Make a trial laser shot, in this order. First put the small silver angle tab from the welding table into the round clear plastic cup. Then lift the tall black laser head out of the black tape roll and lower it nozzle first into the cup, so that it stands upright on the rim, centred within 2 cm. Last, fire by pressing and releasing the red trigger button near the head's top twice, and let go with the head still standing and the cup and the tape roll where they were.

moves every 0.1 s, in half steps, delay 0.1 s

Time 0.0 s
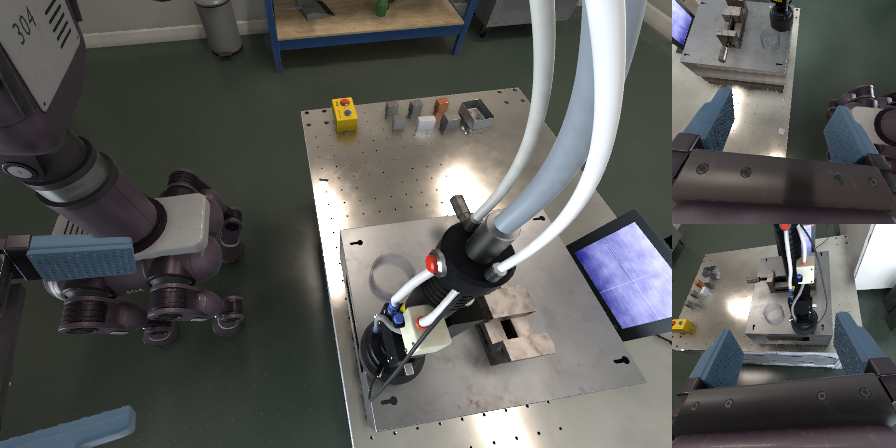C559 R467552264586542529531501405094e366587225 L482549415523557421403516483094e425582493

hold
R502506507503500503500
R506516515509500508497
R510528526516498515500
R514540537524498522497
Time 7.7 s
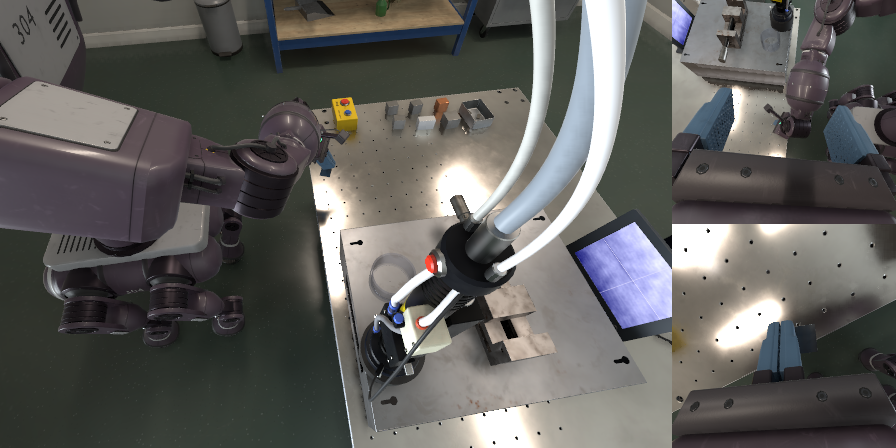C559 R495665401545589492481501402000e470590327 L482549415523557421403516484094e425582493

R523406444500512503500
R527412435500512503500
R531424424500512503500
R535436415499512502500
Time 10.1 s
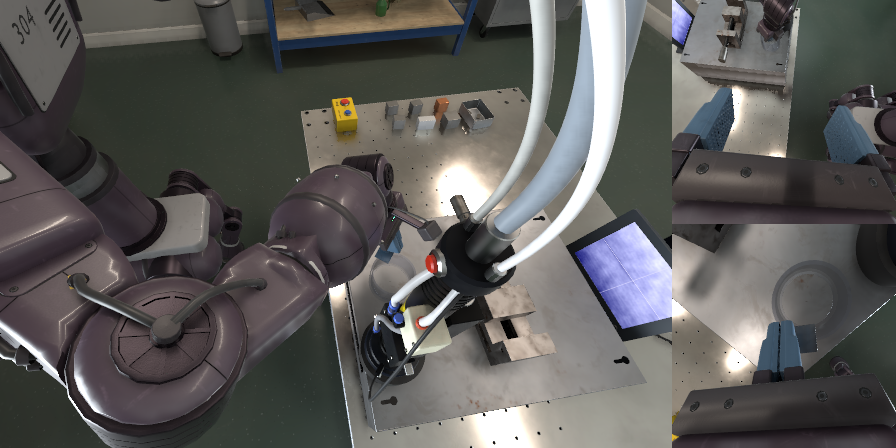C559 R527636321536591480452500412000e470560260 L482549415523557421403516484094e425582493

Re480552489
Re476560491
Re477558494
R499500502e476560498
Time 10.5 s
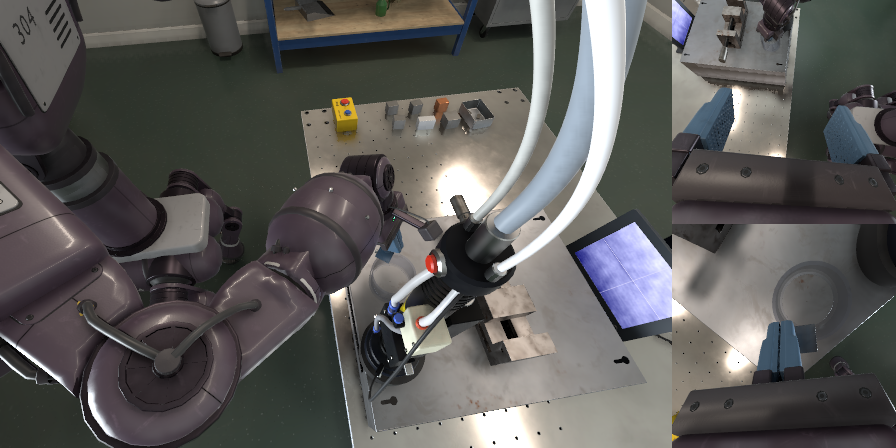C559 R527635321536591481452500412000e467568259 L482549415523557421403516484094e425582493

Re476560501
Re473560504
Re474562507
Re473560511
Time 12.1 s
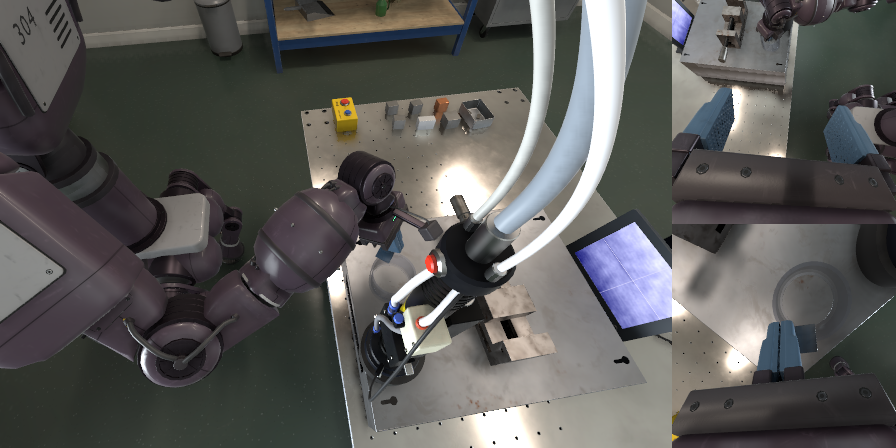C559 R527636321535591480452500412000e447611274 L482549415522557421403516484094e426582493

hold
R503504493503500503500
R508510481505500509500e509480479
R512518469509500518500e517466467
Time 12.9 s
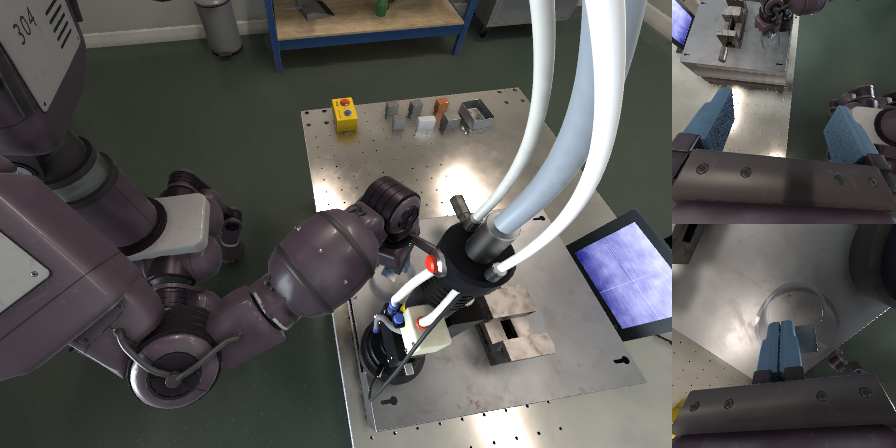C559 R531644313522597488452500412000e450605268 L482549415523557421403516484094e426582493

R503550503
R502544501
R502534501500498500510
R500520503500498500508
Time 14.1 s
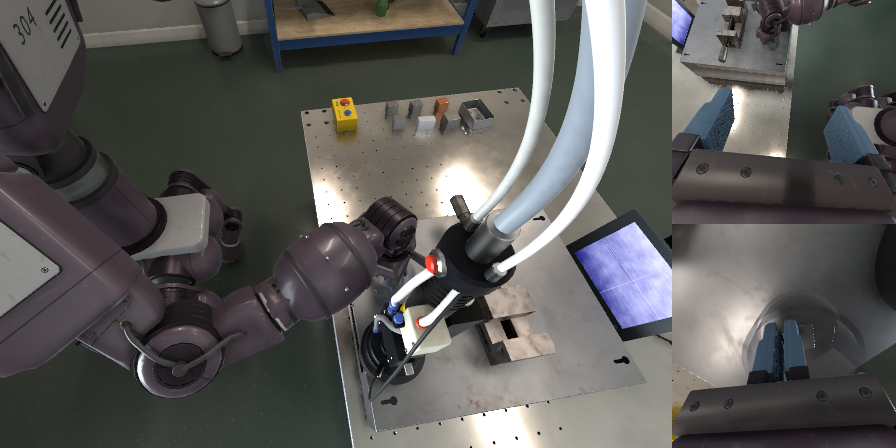C559 R531654313521597488453500412006e449607271 L482549415522557421403516484094e426582493

R493428497
R486416499501498498507e512462466
R473406504499492492500e507458454
R460402511499486486505
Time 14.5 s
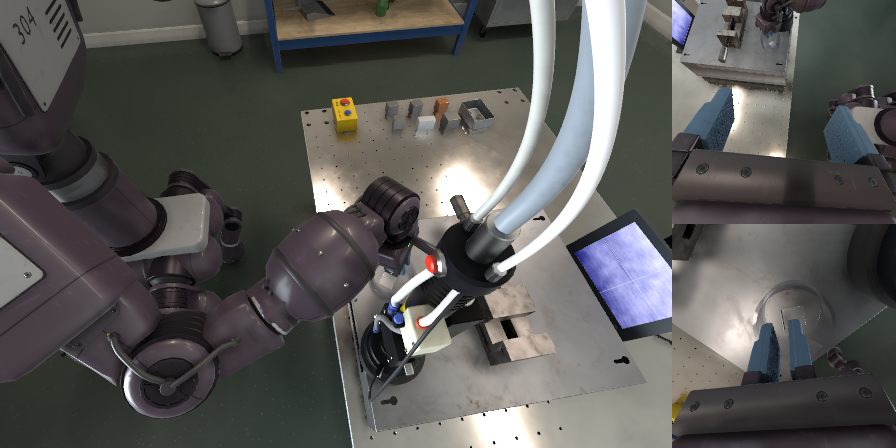C559 R528635313525596489455501411013e451600263 L482549415523557421403516484094e425582493

R449402515498482483500e495462449
R450400514498480483506e500446446
R448402510500480482500e496450451
R449400505499480479509
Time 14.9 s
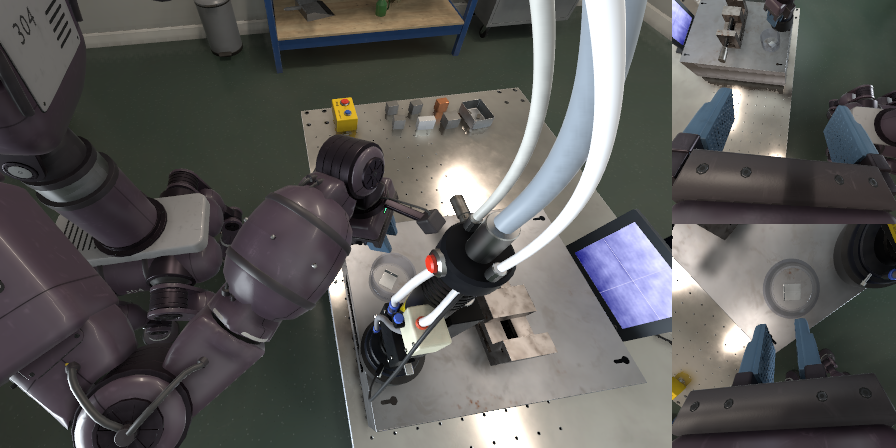C559 R519616316537593491467505406024e450593254 L482549415522557421403516484094e425582493

R452402492500478477500
R456402477503478474509
R459404462507478472500
R461406453508478471509
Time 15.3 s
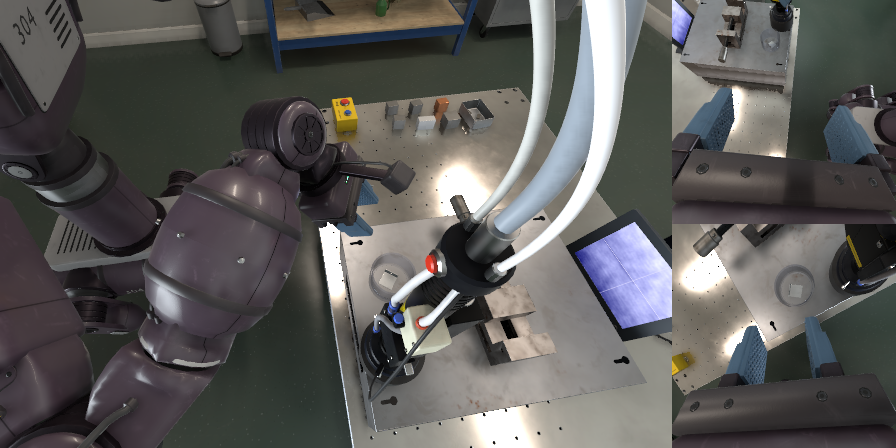C559 R509595313554584500483511402042e445584243 L482549415522557421403516484094e426582493

R466412444510478469500
R471418438511478470509
R475424436510478472500
R479430437510480472509e397494455
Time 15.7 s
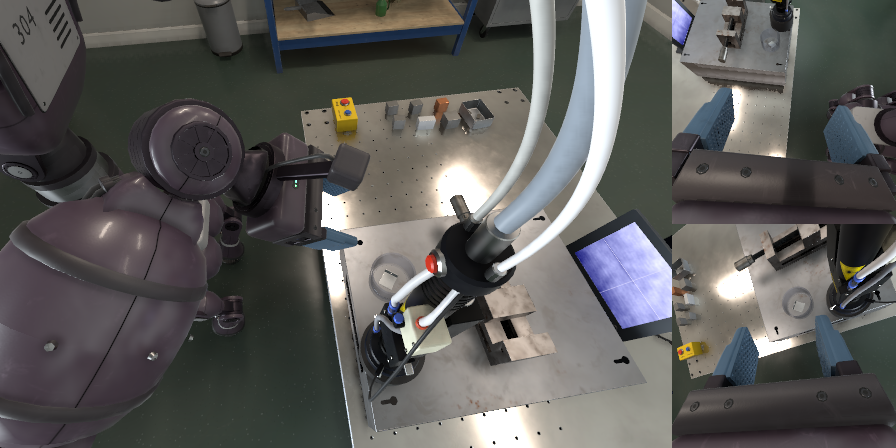C559 R501574299572568517505520402060e422571223 L482549415522557421403516484094e425582493

R485434433510480472500
R487434427511480470508
R489432424511480468500
R494436428508480468506
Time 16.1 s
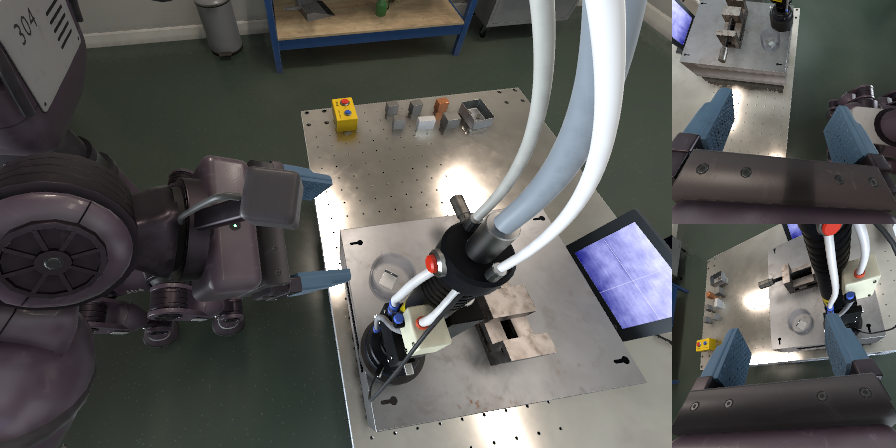C559 R498561286580552531522524405077e406575220 L482549415522557421403516484094e426582493

R510446436504480467500
R526458446499482466500
R549478465494486467500
R571498488487488469500
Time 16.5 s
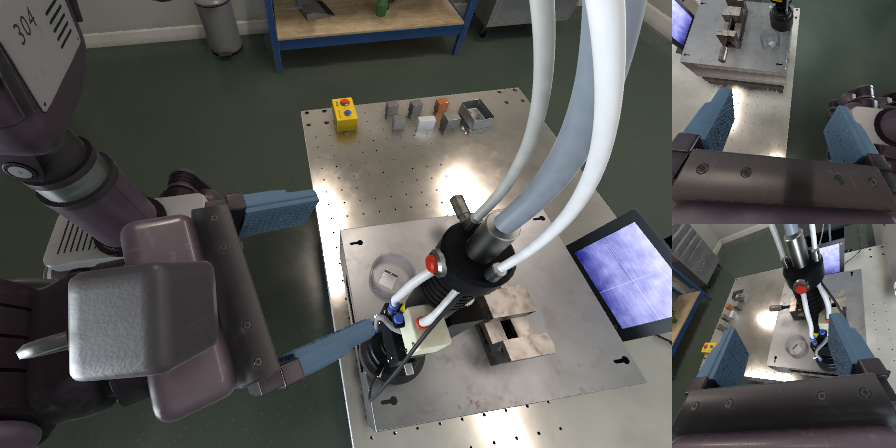C559 R502550273585529544541515410083e397584222 L482549415523557421403516484094e426582493

R573510502485492475500
R556512504488496483500
R532508502493498489500
hold
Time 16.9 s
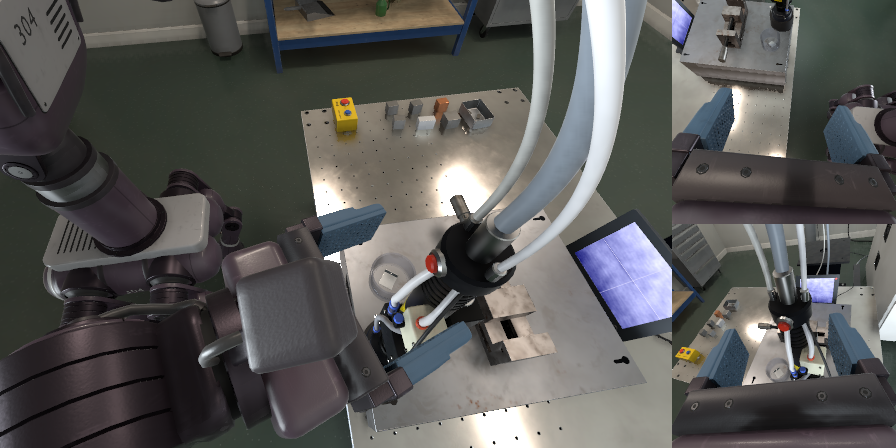C559 R514552273586521546547500412083e405585223 L482549415523557421403516484094e426582493

hold
hold
R521500506500496500497
R543502514500492500493
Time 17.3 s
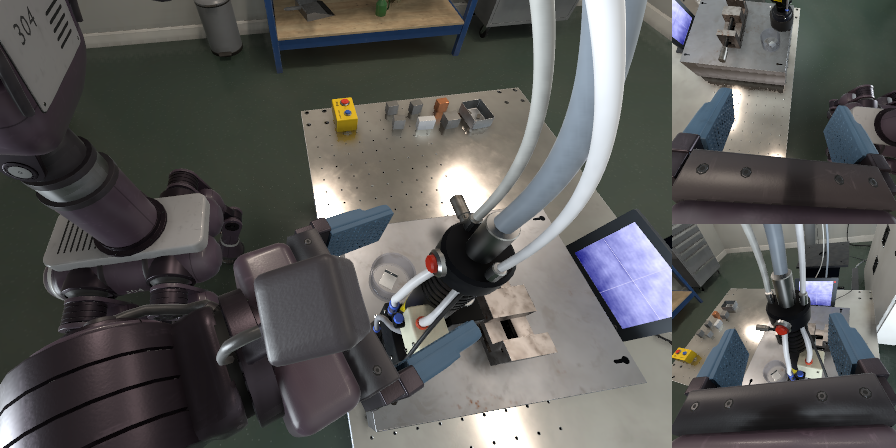C559 R515552273586521546547500412083e405585223 L482549415523557421403516483094e426582493

R555506521500494500500
R557510525500496500496
R548508526
R539508522
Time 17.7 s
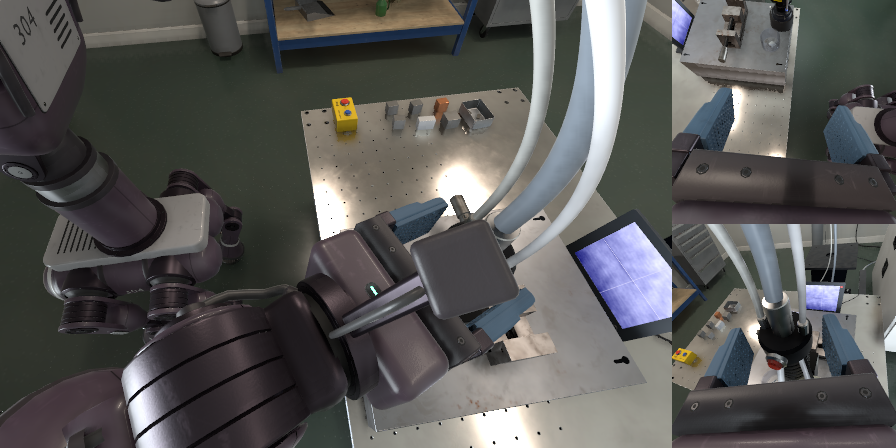C559 R528554279584521550551500414072e417583226 L482549415523557421403516484094e426582493

R521506512
R506502505
hold
R500500500500500500460
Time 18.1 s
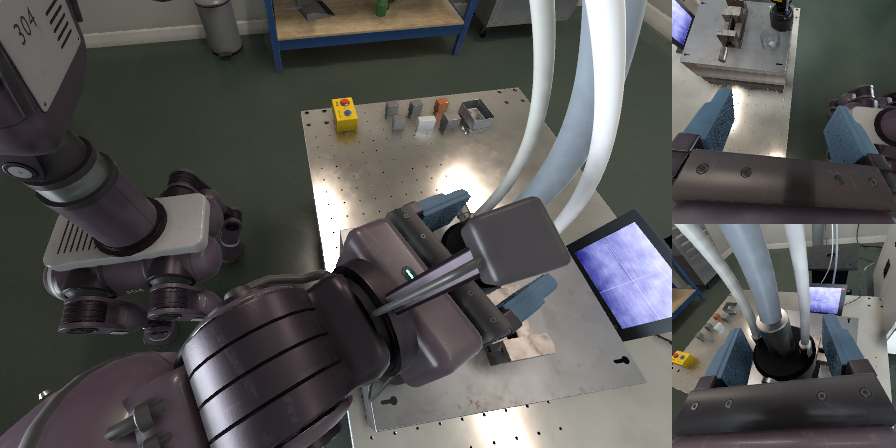C559 R530555280584521550551500414072e420583227 L482549415523557421403516484094e426582493

R500500500500500500460
R500500500500500500460
R500500500500500500460
R500500500500500500460
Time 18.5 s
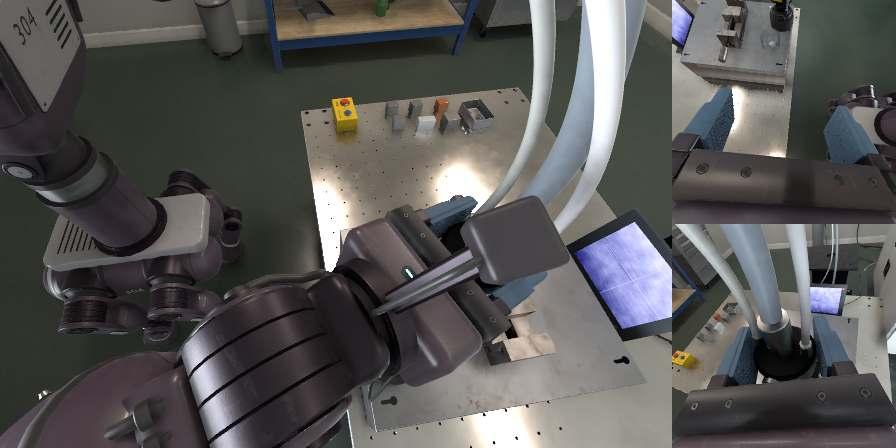C559 R530555280584521550551500414056e420583227 L482549415523557421403516484094e426582493

R500500500500500500490
R500500500500500500490
R500500500500500500490
hold
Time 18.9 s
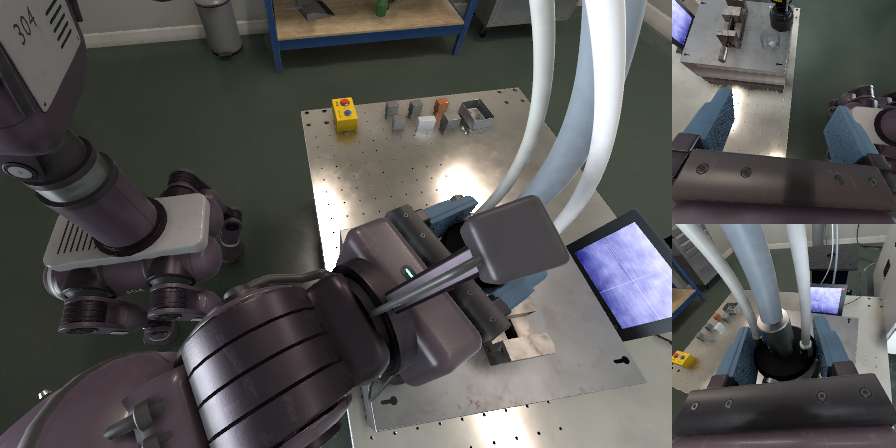C559 R530555280584521550551500414056e420583227 L482549415522557421403516484094e426582493

hold
hold
hold
R498492499
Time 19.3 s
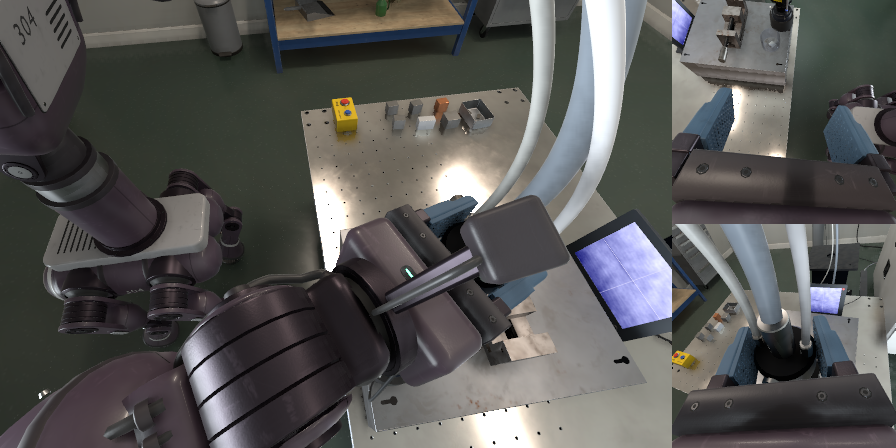C559 R530555280584521550551500414056e420583227 L482549415522557421403516484094e426582493

R497484497
R495476496
R494468498
R492462501
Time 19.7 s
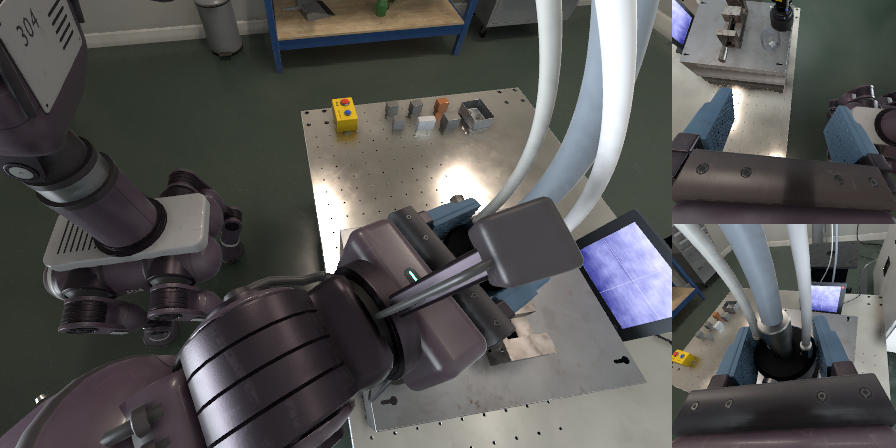C559 R531554280584522550551500414056e420582227 L483549414522557421403515484094e426582493

R492464501
R493470499
R496478499
hold
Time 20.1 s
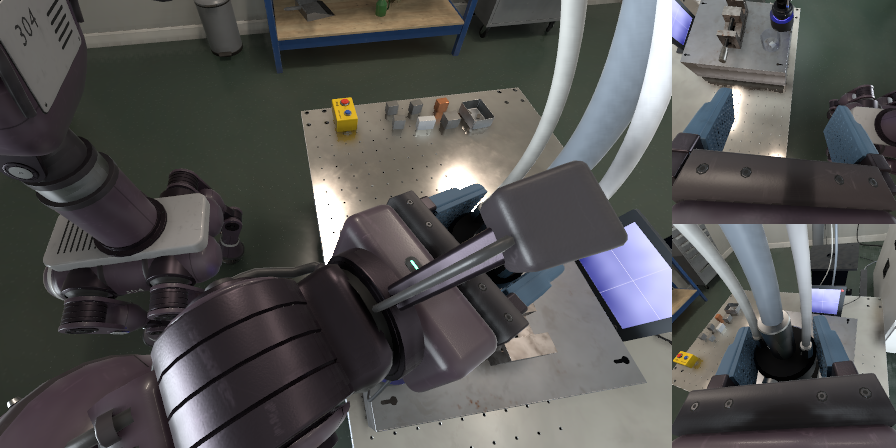C559 R530549279584522550551500414056e420579226 L482549414523557421403516484094e426582493

hold
hold
hold
R493490502
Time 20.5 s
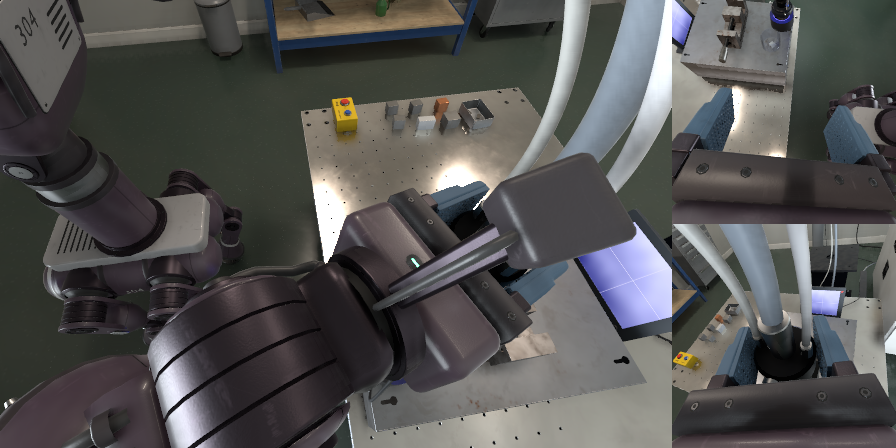C559 R530549279584521550551500414056e421579226 L482549414522557421403516484094e426582493

hold
hold
hold
R494474501
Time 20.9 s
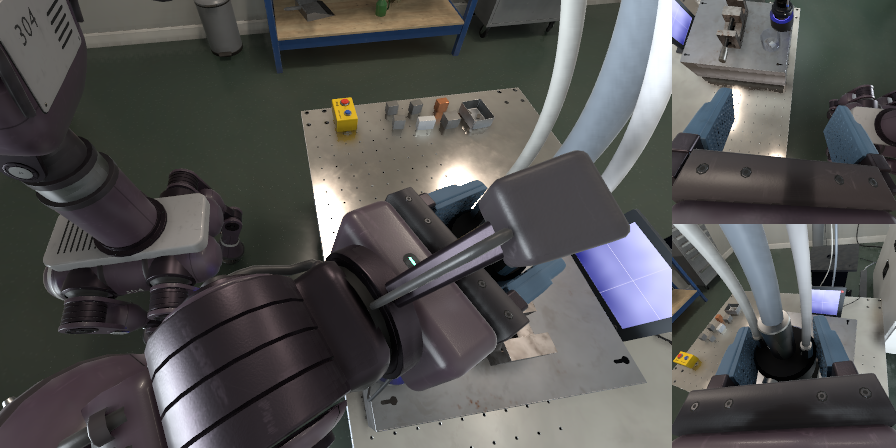C559 R529549280584521550551500414056e420579226 L482549414522557421403516484094e426582493

R493456502
R492440506
R490440515
R494452539500498497500
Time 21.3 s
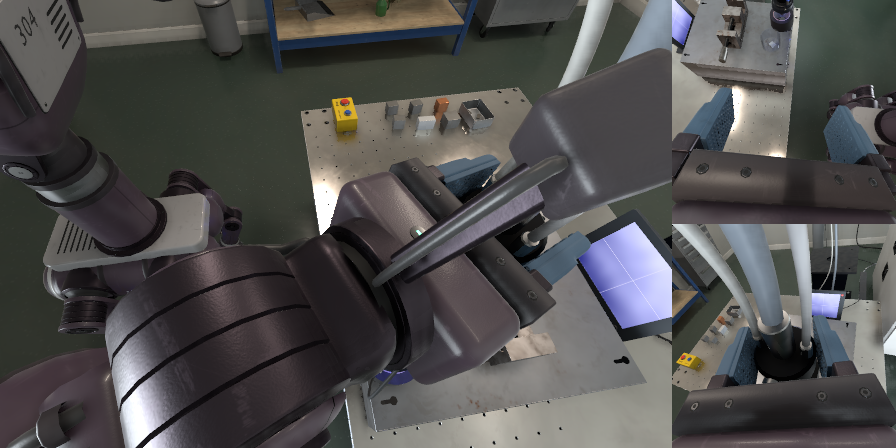C559 R529542280584522550551500414056e422576225 L482549414522557421403516484094e426582493

R498468566
R498482581501498498500
R497484586
R497486583501496498500
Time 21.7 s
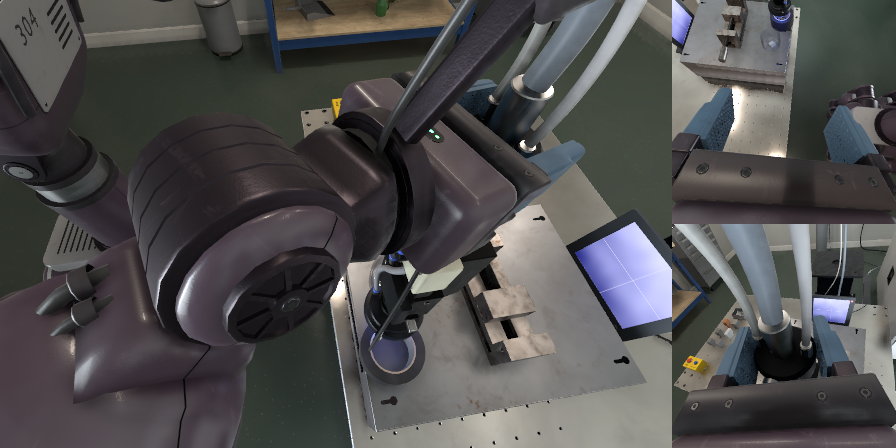C559 R530538297584521551552500415056e432572228 L483549414522557421403515484094e426582493

R497488577
R497492567
R497494554500498497500
R496502533
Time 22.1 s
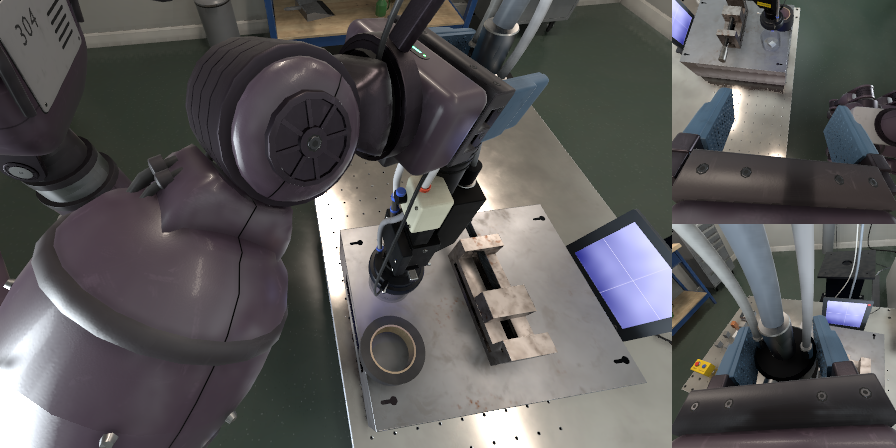C559 R531538310583521552553500415056e439573233 L483549414522557421403515484094e426582493

R495510516
R495506503
R494496501
hold
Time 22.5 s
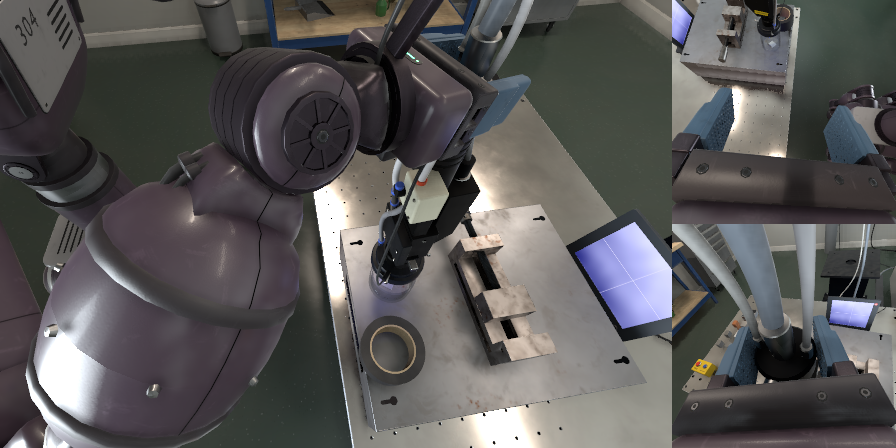C559 R531541313582521553554500416056e441576236 L483549414522557421403515484094e426582493

hold
hold
hold
hold
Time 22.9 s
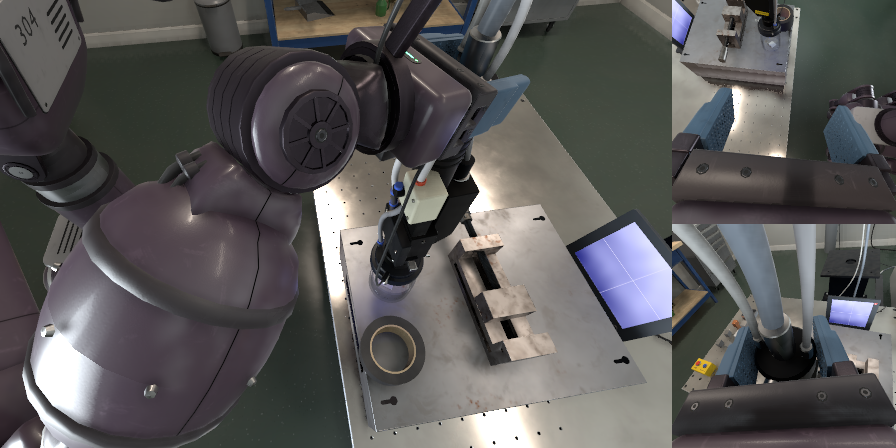C559 R531541313582521553554500416056e441576236 L483549414522557421403515484094e426582493

R494486501
hold
hold
hold
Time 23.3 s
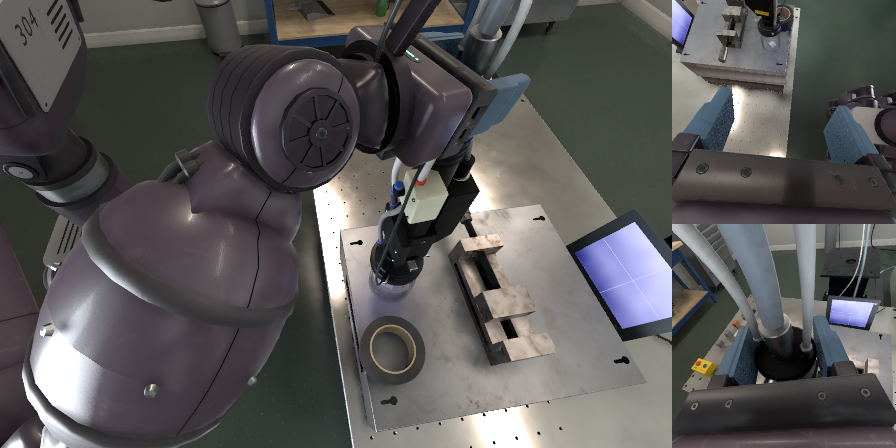C559 R531541314582521553554500416056e441576236 L483549414522557421403515484094e426582493

R493502499
R491516498
R488526498
R490524500
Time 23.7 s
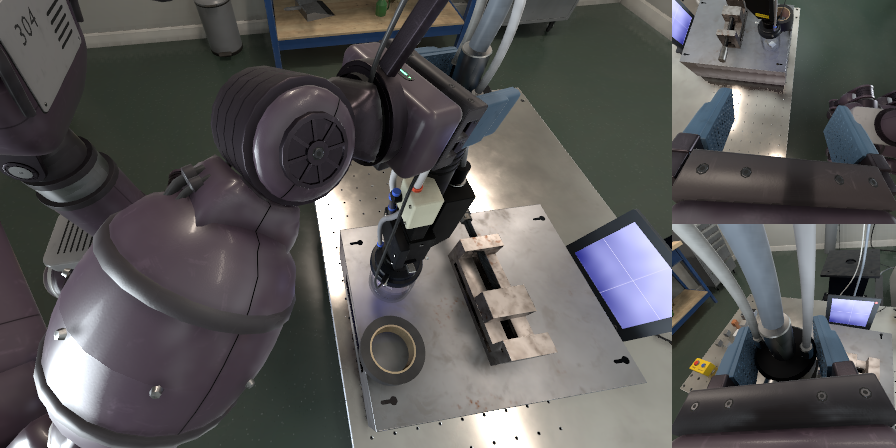C559 R530546313582521553554500416056e439579236 L483549414522557421403515484094e426582493

R490520500
R493516499
R497510500
R500504503
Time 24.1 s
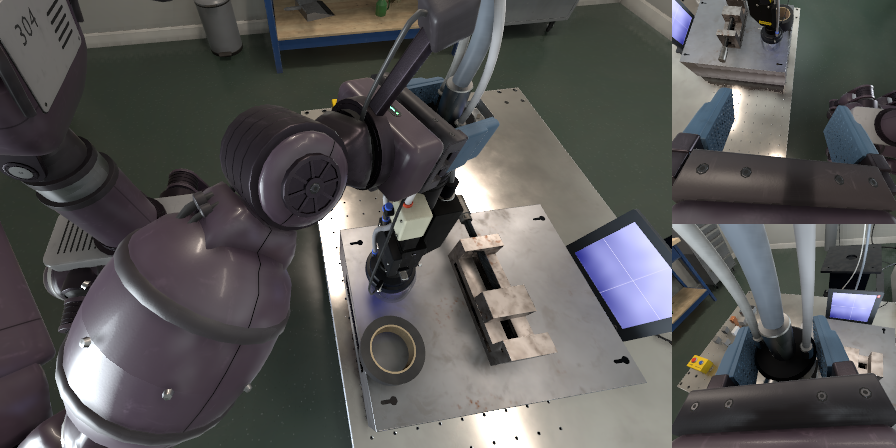C559 R529552313582521553554500416056e436583236 L483549414522557421403515484094e426582493

R502496507
R505494509
R510496510
R511496509
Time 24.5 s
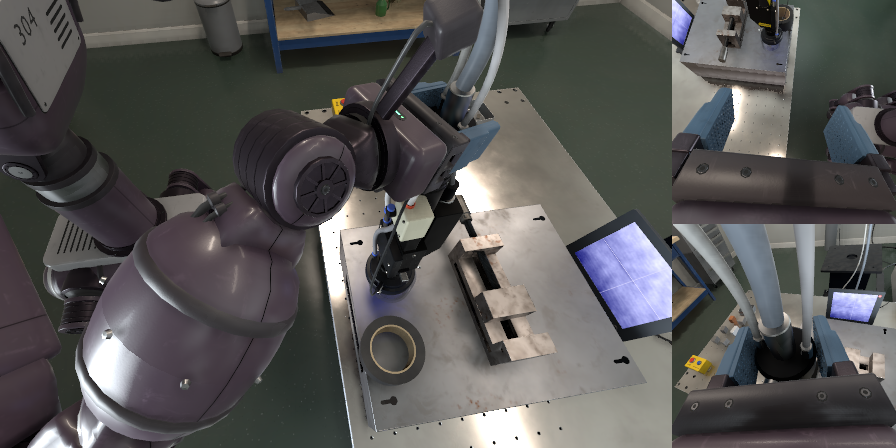C559 R531553315582521553554500416056e437584237 L482549415522557421403516484094e426582493

hold
R499496502
R497498500
hold
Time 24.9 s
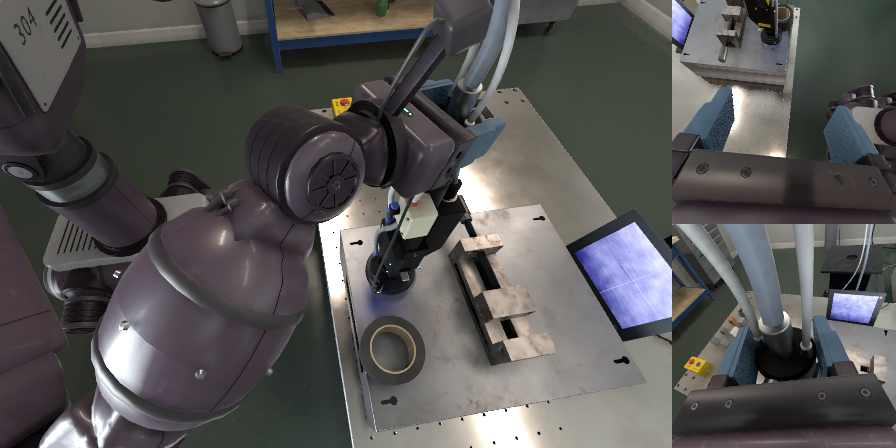C559 R532553316582521553554500416056e439584238 L482549415522557421403515484094e425582493

R500502500502500501524
hold
hold
hold
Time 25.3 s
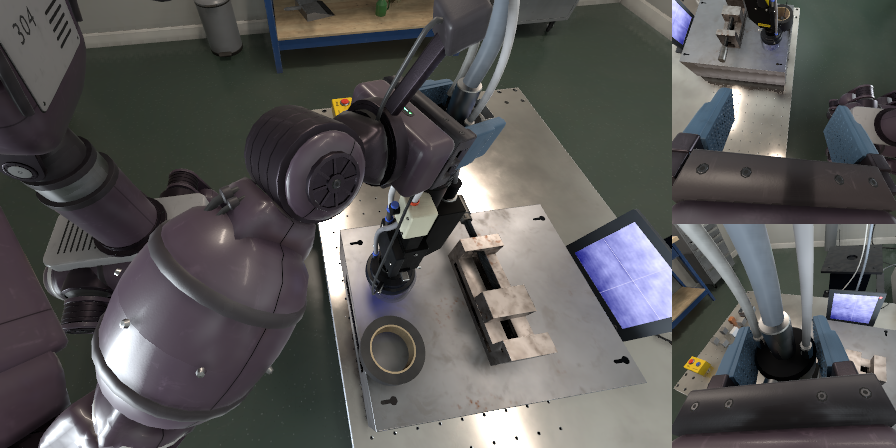C559 R532553316582521553554499416058e439584239 L482549415522557421403515484094e425582493

hold
hold
hold
R497498500500492500500
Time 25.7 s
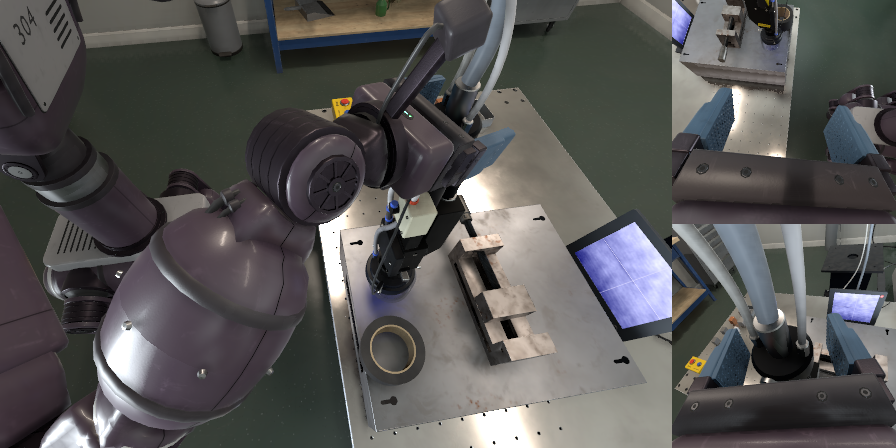C559 R532554316582521553554500416080e439585239 L482549415522557421403515484094e425582493

R496496502500484500506e494470479
R496494502498476499500
R493492502498470499509
R493494502500466500500
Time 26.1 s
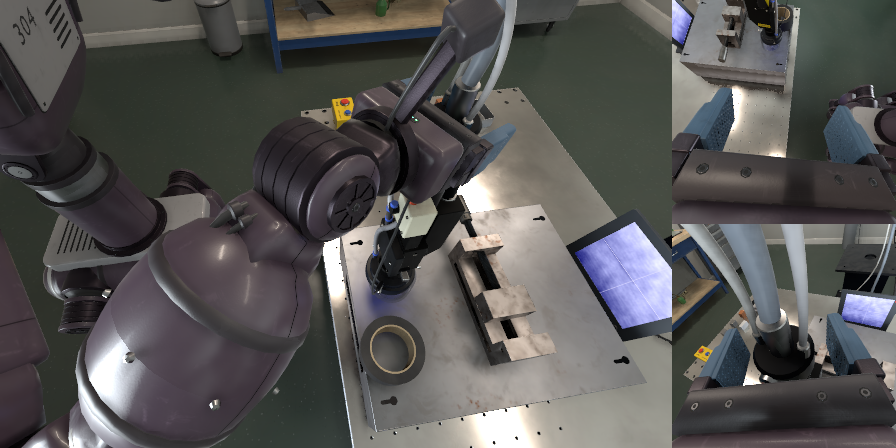C559 R532553316575521563565500424085e438580235 L482549415522557421403516484094e425582493

R493494502502464501500
R493494502502462501500
R493496502501462498500
R495496503501462498500
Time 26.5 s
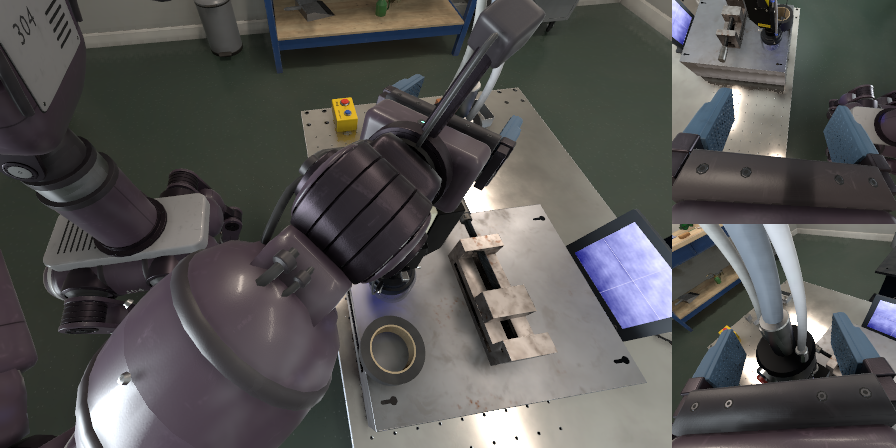C559 R530553316553521582584501446089e439577235 L482549415522557421403515484094e425582493

R495496503501462498500
R495496503501464498500
R494498501501464498500
R494498501500464500500
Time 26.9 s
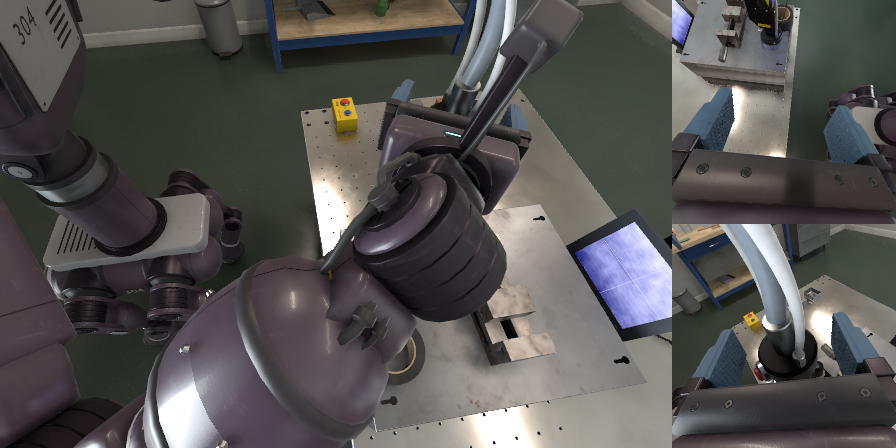C559 R529552317532520593595500468089e444581240 L482549415522557421403516484094e426582493

R494498501500462500500
R494500501501462498500
R496502502503464500497
R496502502502466501497
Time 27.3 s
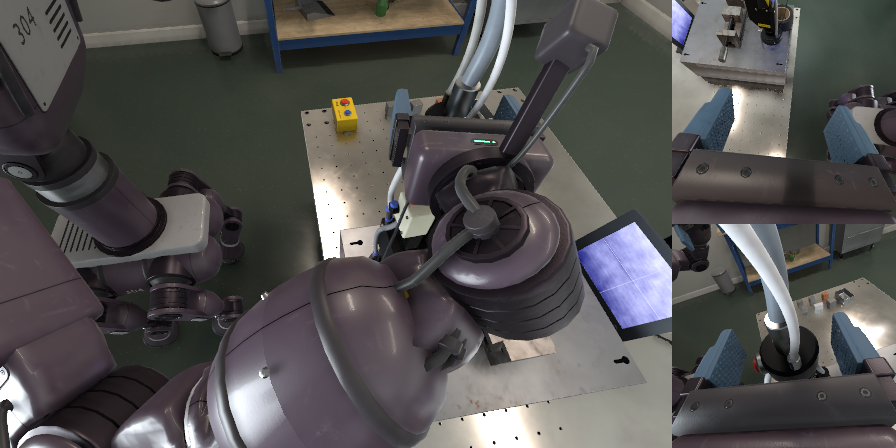C559 R528553317502518598600500498089e453581249 L482549415523557421403516484094e425582493

R496502502500468500500
R496502502501474498500
R499502502500482500500
R500500500500492500500
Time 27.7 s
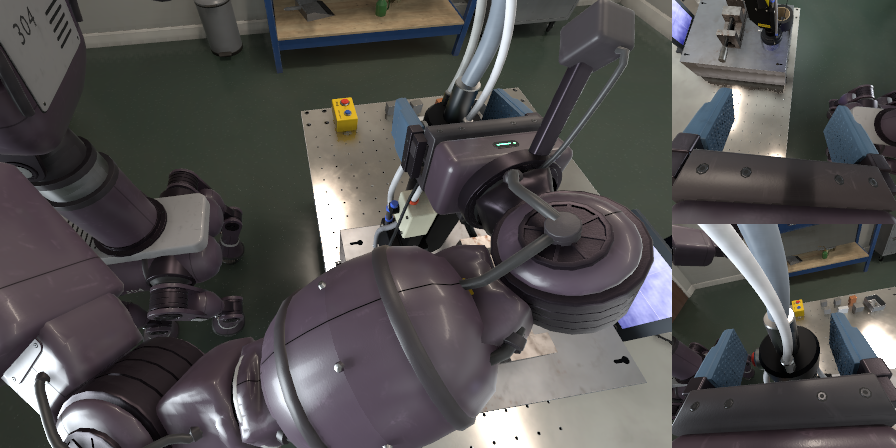C559 R527553318484517597599500516086e457580253 L482549415523557421403516484094e426582493

hold
hold
hold
hold
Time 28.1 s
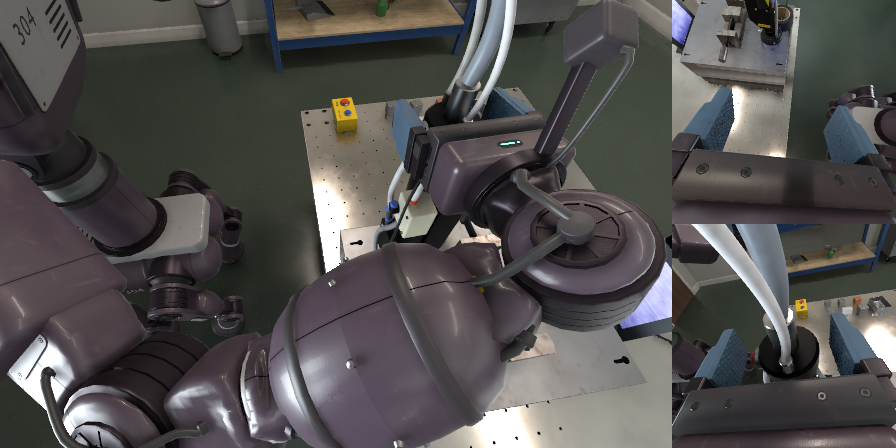C559 R527553318482517597598500519086e459579254 L482549415523557421403516484094e426582493

R503502500
hold
hold
R500500500
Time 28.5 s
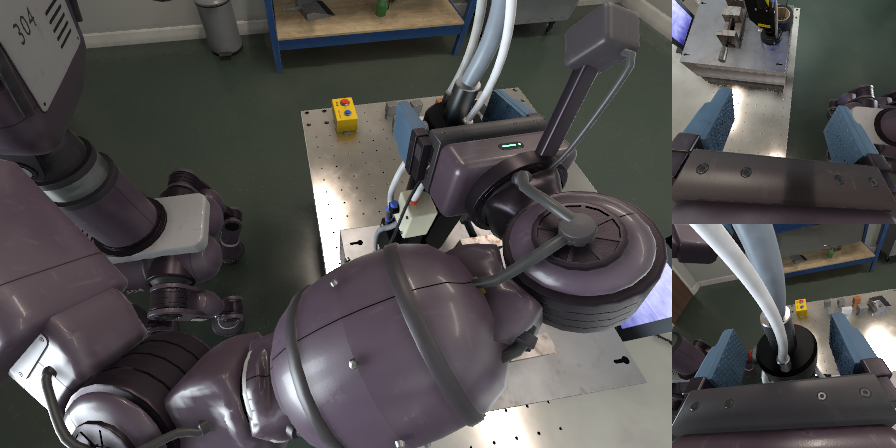C559 R528554318482517597598500518086e459579254 L482549415522557421403516484094e426582493

hold
R500500500500500500494
R497500503
R495500506500500500468
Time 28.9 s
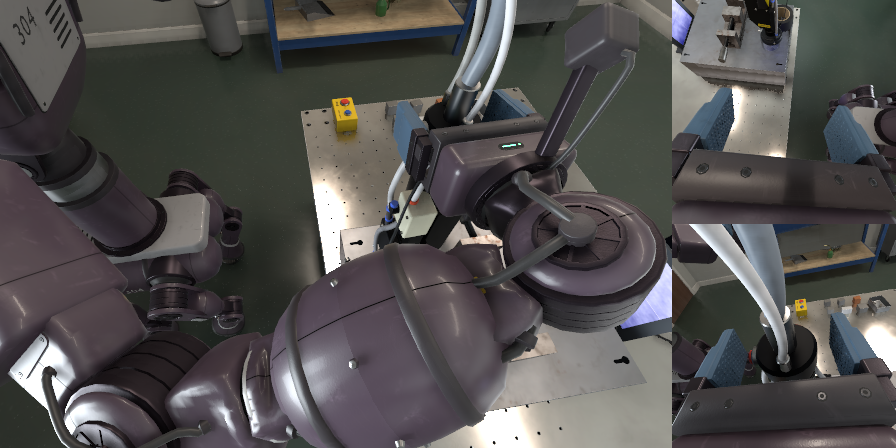C559 R528554318482517597598500518086e459580254 L482549415522557421403516484094e426582493

hold
hold
hold
hold
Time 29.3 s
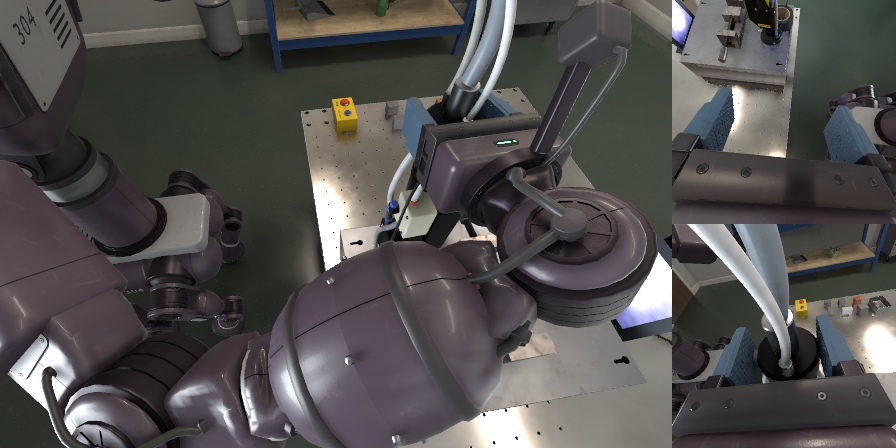C559 R527554319482517597598500518061e458580254 L482549415522557421403516484094e426582493

hold
hold
R498500499500500500490
hold
